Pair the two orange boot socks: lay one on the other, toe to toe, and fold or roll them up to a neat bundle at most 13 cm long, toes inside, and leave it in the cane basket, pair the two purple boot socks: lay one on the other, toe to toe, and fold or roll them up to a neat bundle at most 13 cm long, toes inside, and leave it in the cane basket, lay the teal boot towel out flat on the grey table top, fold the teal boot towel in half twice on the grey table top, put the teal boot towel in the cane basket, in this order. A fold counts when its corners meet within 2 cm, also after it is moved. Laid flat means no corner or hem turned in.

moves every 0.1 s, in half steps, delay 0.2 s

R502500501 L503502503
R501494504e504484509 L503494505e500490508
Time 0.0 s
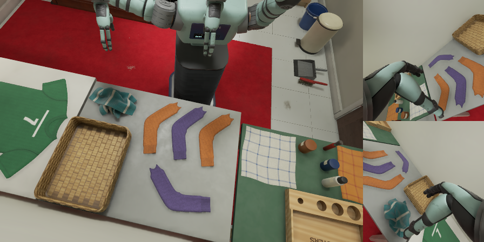C565 R442635397500600500500500400081t513490603i518589604m503590605e415637472 L527616377500600500499500600081t513510603i518411604m503410605e596597418

R502478508498500500500e512454532 L502476508498500500500e499468521
R502460510e517424543 L503458512e496450528
R502448510e520410540 L503448512498500500500e494444528
R503450505e518414531 L503450505e493450522
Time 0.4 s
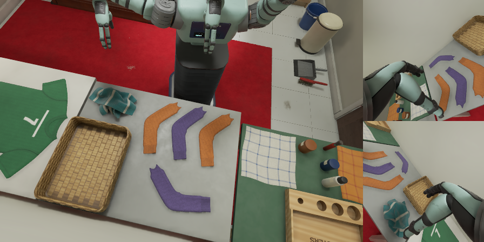C565 R442630398500600499500499400081t513490603i518589604m503590605e418628478 L527610378500600500499500600081t513510603i518411604m503410605e596591422

R502460500e514426523 L501462498e493456514
R501466496e511430520 L501468494e495460512
R501466496e513430520 L503468495e496462509
R502474500e513432520 L504474499e499464504
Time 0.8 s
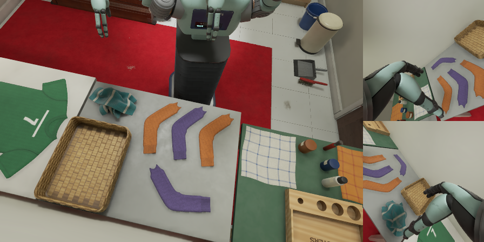C565 R442619398500600500501500400081t513490603i518589604m503590605e421610484 L527599378500600499499501600081t513510603i518411604m503410605e594580426

R504490499500500500500e512444518 L503490497502500501500e502476500
Re510470508 L503502497
R501504498 L501506498500500500500
L502502500
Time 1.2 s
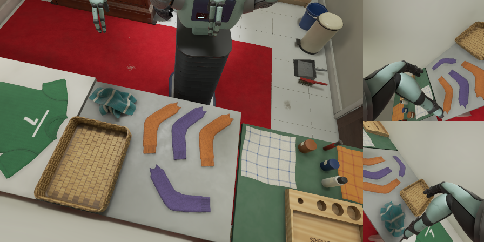C565 R443616398500600500501500400081t513490603i518589604m503590605e424599487 L527597378500600500499500600081t513510603i518411604m503410605e594575426

hold
hold
B505500497
B515500490
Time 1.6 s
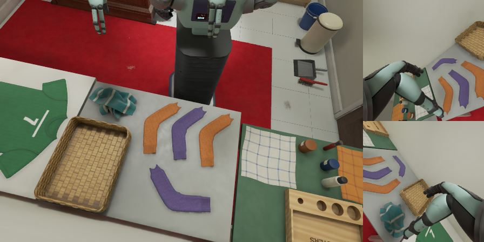C565 R442617397500600500501500400081t513490603i518589604m503590605e424599487 L527597377500600500499500600081t513510603i518411604m503410605e594575426

B529499481
B541499474
B550498468
B554498465
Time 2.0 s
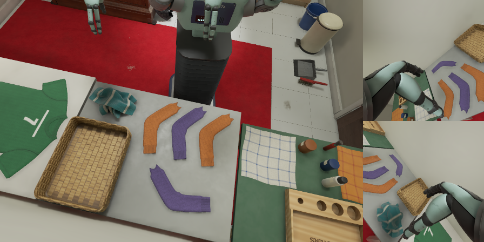C565 R436617390500600500494500400081t513490603i518589604m503590605e423599482 L519597365500600500505500600081t513510603i518411604m503410605e591575412

B555498464
B552498466
B546498470
B536499477
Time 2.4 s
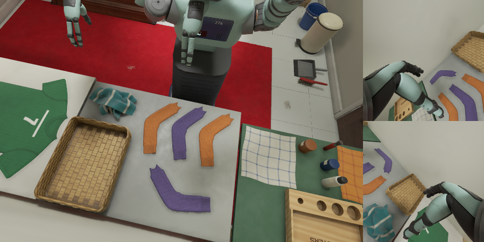C565 R424617378500600500484500401081t513490603i518589604m503590605e422599471 L505597344500600500516500599081t513510603i518411604m503410605e580575384

B524499485
B511500493
hold
hold
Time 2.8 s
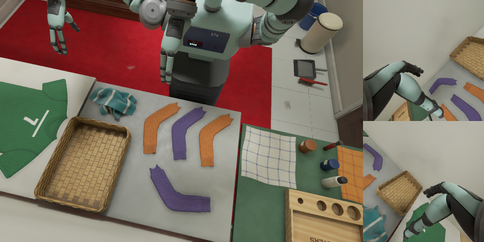C565 R420617373500600500480500402081t513490603i518589604m503590605e421599466 L498597336500600500520500598081t513510603i518411604m503410605e575575371

hold
hold
hold
hold
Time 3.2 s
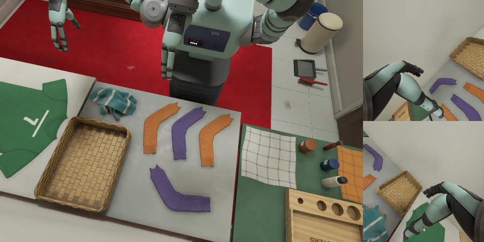C565 R420617374500600500480500402081t513490603i518589604m503590605e420599466 L499597338500600500520500598081t513510603i518411604m503410605e575575371

hold
hold
hold
R520516489500494500500t500502501i500498501m500498500 L513518503500508500500t500498501i500502501m500502500
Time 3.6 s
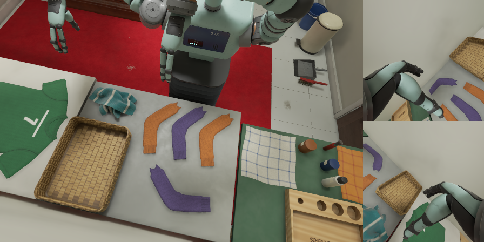C565 R420616374500600500480500402081t513490603i518589604m503590605e421599466 L499597338500600500520500598081t513510603i518411604m503410605e575575371

R542530478500488500500t500507501i500493501m500492500 L522536507500518500500t500493501i500507501m500508500
R564542468500484500500t500511501i500489501m500488500 L535552508500528500500t500489501i500511501m500512500
R577554461500478500500t500512500i500488500m500488500 L544562512500534500500t500488500i500512500m500512500
R582558458500476500500t500512500i500489500m500488500 L547566516500538500500t500488500i500511500m500512500
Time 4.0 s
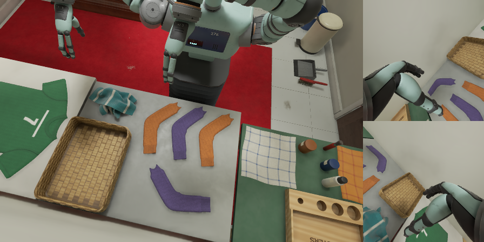C565 R430624368500600500489500401069t513498605i518580606m503580605e418601462 L504606339500600500535500594069t513502605i518420606m503420605e584577366

R582558458500476500500t500512500i500489500m500488500 L544568514502538500500t500488500i500511500m500512500
R580560458500476500500t500507500i500489500m500488500e445590390 L544570514502538500500t500493500
R579560459500478498500t500510500i500495500m500498500e459598380 L544570512502536500500t500490500i500505500m500502500
R582556458498478499500t500501500m500499500 L544568512502536500500t500499500m500502500
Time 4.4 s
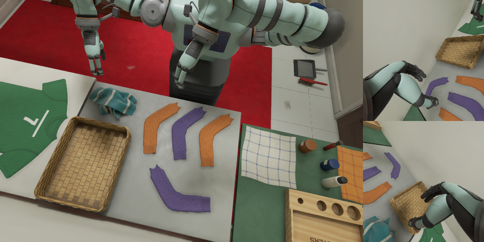C565 R447637359500600500508500400043t513510605i518566606m503566605e407614443 L514621342500600499561501579045t513490605i518432606m504432605e600587357

R582556458498476500500t500504500i500498500m500498500 L546568514502538500500t500496500i500504500m500504500
R582558458500476500500t501509499i500491499m500494499 L547568516500538500500t500491499i500508499m500505499
R582560458500476500500t500501500i500498500m500498500 L544568514500538500500t500499500i500502500m500502500
R582558458500476500500t500508499i500495499m500497499 L543570514502538500500t500493499i500505499m500503499
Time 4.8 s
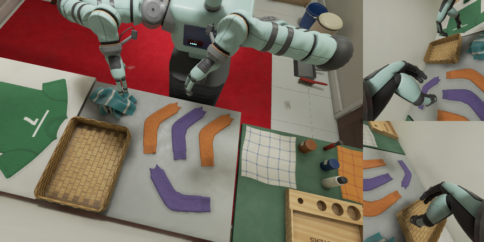C565 R465650349500600500525500403032t513517604i518561605m503563605e406630419 L523635344500600499581501559033t513483604i518438605m504436605e614600351

R580558458500476500500t499497500i500503500m500501500 L542570513502536500500t500503500i500498500m500500501
R580558458498476499500e544564419 L544568514502536500500
R579558459498478499500e550566426 L544568514500538498500
R579560459500478500500 L543568514500538498500
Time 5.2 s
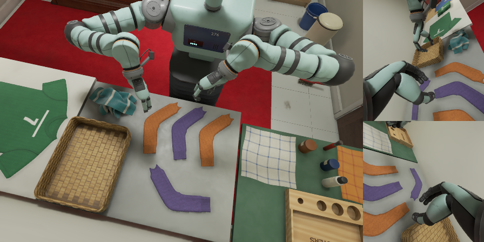C565 R483662339500600500542500409034t512516604i518562605m503564605e414643399 L533651347500600500594500534034t513484604i518437605m504436606e627614350

R579560459500476500500 L543568514502536500500
R579560459498476499500 L543568514502536500500
R578560457498478499500 L543568514500538500500
R576560457500478500500 L543568514500538500500
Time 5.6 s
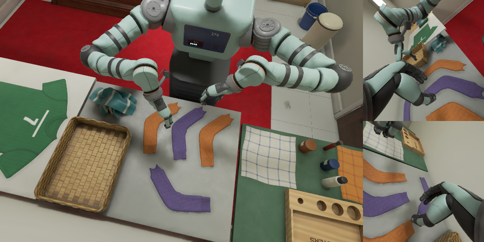C565 R499674330500600500556500417036t512515604i518563605m503564605e427655385 L541664349500600500600500510036t513485604i518437605m504436606e637627353

R576560457500476500500 L542570513500538498500
R576560457498478499500 L540570513500538498500
R576560455498480499500 L543570514500538500500
R576560455498484499500e583534476 L547574516500538500500
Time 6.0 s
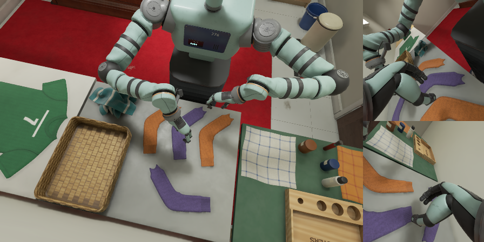C565 R516687320499600501570501428036t512515604i518563605m503564605e443664376 L550679352500600500598500480036t513485604i518437605m504436606e644637358

R576560457498488499500e586528480 L551578517498536499500
R576560457e586520481 L556582518498526499500
R572558456 L558582519500516500500
R559550463 L551570517500508500500
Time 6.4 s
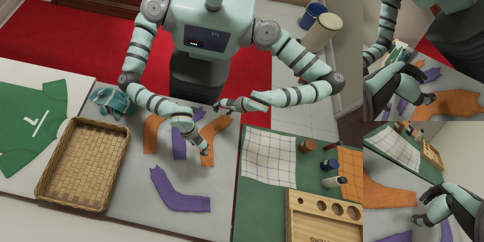C565 R536701309499600501576501435036t512515604i518563605m503564605e462670371 L563698356499600500590501456036t513485604i518437605m504436606e650645364

R541536474498500499500 L538552513
R519520485 L519528510
hold
L496500501500500498500
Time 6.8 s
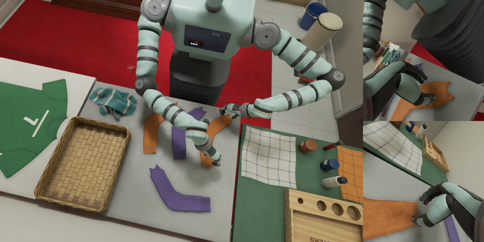C565 R545707304500600500577500436036t512515604i518563605m503564605e474670369 L570708358499600500589501454036t513485604i518437605m504436606e655648371

hold
hold
hold
hold
R497502503
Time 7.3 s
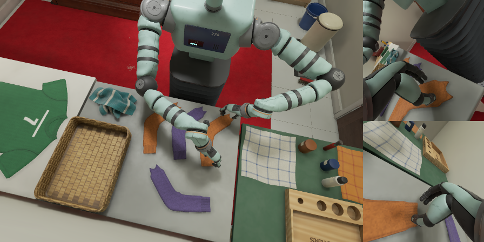C565 R544707304500600500576500435036t512515604i518563605m503564605e474671370 L570707358500600500589500454036t513485604i518437605m504436606e655648370

L497502505
R497500503
hold
hold
hold
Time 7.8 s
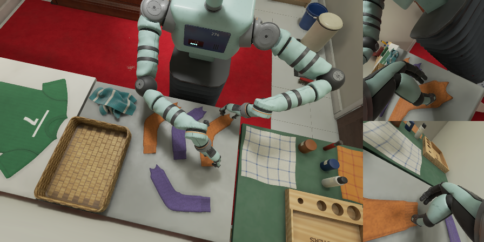C565 R544707304500600500576500435036t512515604i518563605m503564605e474671370 L570707358500600500589500454036t513485604i518437605m504436606e655648370

R498516500 L498516499
R498530499 L497530497500502500500
R496536499502502500500 L498536499
R496536499 L498536499
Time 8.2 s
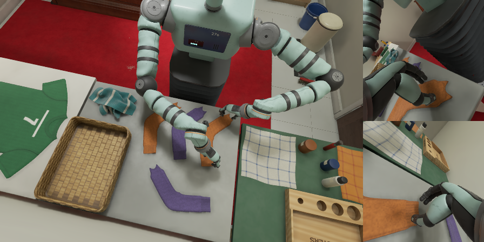C565 R544712304500600500576500435036t512515604i518563605m503564605e474672370 L570712357500600500588500453036t513485604i518437605m504436606e654650370

R498528500 L498528500
R499518502 L500518502
R499510502
hold
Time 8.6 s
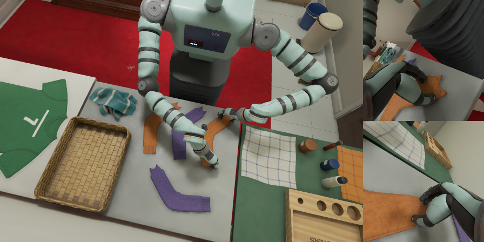C565 R543716304500600501576500435036t512515604i518563605m503564605e476674371 L570716357500600500588500453036t513485604i518437605m503436605e654654370

hold
Rt501505500i500496500m500496500 L500506500t500495500i500504500m500505500
R499508502 L500508500
Ri500496500 Li500504500m500505500
Rt500504500i500496500m500496501 Lt500496500i500504500m500505500
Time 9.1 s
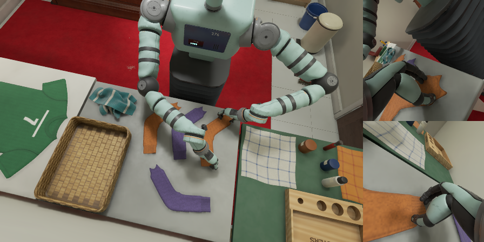C565 R543716304500600500576500435033t512517604i518562605m503562605e476674371 L570716357499600500588501453032t513483604i518438605m503438605e653654370

Rt500504500i500496500 Li500504500m500505500
Ri500496500m500496500 Lt500496500i500504500
Rt500504500i500496500m500496500 Lt500496500i500504500m500504500
Rt500504500i500496500m500496500 Lt500496500i500504500m500504500
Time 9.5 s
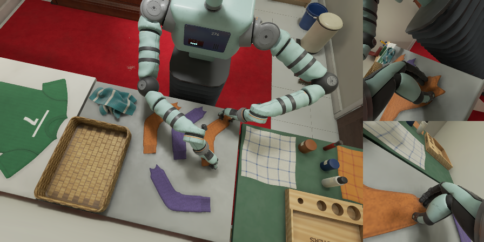C565 R543716304501600500576500435024t513521604i517557605m503557605e476674371 L570716357499600500588500453023t513479604i518443605m503445605e653654370

Rt500504500i500496500m500496500 Lt500496500i500504500m500504500
Rt500504500i500496500m500496500 Lt500496500i500504500m500504500
Rt500504500i500496500m500496501 Lt500496500i500504500m500504500
Rt500505500i500496500m500496501 Lt500495500i500504500m500504500
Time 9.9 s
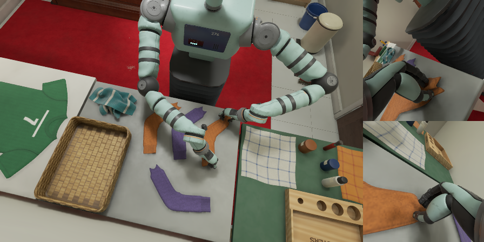C565 R543716304500600500576500435017t513523604i517554605m504553605e476674371 L570716357500600500588500453016t513476604i517447605m503448605e653654370

Rt500505500i500496500m500496500 Lt500495500i500504500m500504500
Rt500505500i500496500m500495500 Lt500495500i500504500m500504500
Rt500506500i500496500m500496500 Lt500494500i500504500m500504500
R498504500i500496500m500496500 L499504502i500504500m500504500
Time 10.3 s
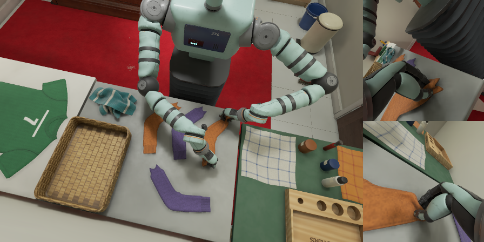C565 R543716304500600500576500435008t513527605i517548605m504547605e476674371 L570716357500600500588500453006t512472605i517453605m503453605e653654370

R495488503t500506499i500495500m500496500 L496488501t500494499i500504500m500505500
R492466508t500507500i500495500m500496501 L490466502t500493500i500505500m500505500
R491438513i500494499m500495500 L485438506t500493500i500505499m500506500
R485420516t500508499i500493498m500494499 L481420507t500497499i500506498
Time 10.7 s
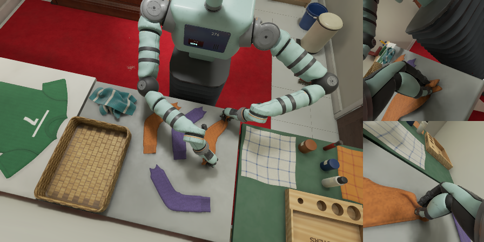C565 R543714304500600501576500435000t513531605i518545606m503544605e474673371 L569714357500600500588500453001t512470605i518455606m503457606e653652369

R486416518t500510497m500496498 L481416507t501489497m500505498
R485418516t501518494i499489496m501494497 L481420505t502481493i499510496m501507496
R488434511t502525490i498485493m501491495 L482434504t502474490i498514494m501508495
R490452509t502526489i497484493 L489452505t502473490m501508495
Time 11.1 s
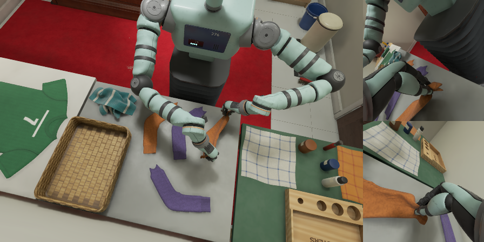C565 R540695307500600500576500435000t513531606i519543606m503542607e468667368 L565695358500600500588500453000t513470606i518457606m503459607e652643367

R496474507 L495476503
L497494503
R499500502 Li496516493m502507496
Rt503526490m501490495
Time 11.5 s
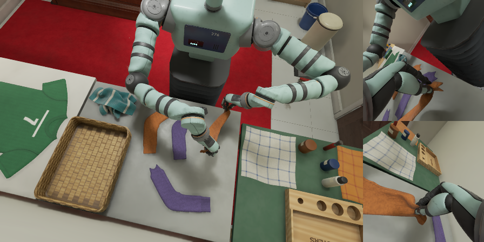C565 R539688308500600500576500435000t512532606i519542606m503542607e466663368 L563688358500600500588500453000t514468606i520456606m502460605e652640366

Lt501473490m502508496
Rt503526490
R500502502
Lt501472489i496517492
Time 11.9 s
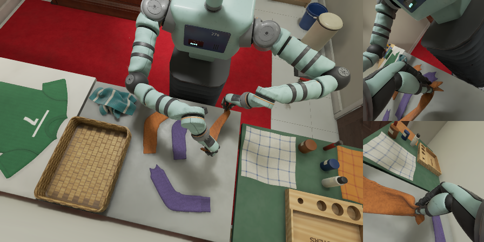C565 R539688308500600501576500435000t512533606i519542606m502540606e466663368 L563688358500600500588500453000t514468606i520456606m503460606e652640366

Rt503526490
R499502502
hold
hold
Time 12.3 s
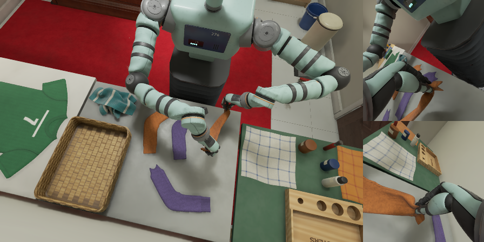C565 R539688308500600501576500435000t512533606i519543606m502540606e466663367 L563688358500600500588500453000t514467606i519456606m503460606e652640366

hold
R473502508 L475502508
R446502515 L446502515
R419502521500498500500 L417502522
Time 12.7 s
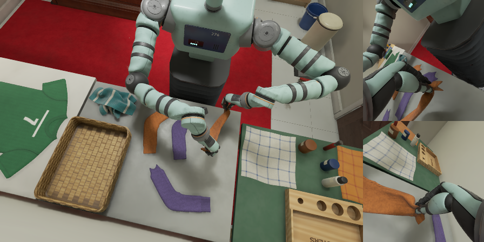C565 R538688308500600501576500435000t512533606i519543606m502540606e464664368 L563688358500600500588500453000t514467606i519456606m503460606e650641364

R399502526 L397502527
R394502529 L392502530
R394502529 L392502530500498500500
R394500529 L392502530
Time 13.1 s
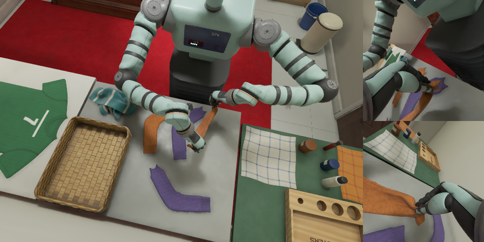C565 R520688313500600500576500435000t512533606i519543606m502540606e447666375 L544688363500600500588500453000t514467606i519456606m503460606e632647350

R394502529500498500500 L392502530
R393502528 L392502528
R393502528e440500558 L392502528499498502500
R393502528 L394502529
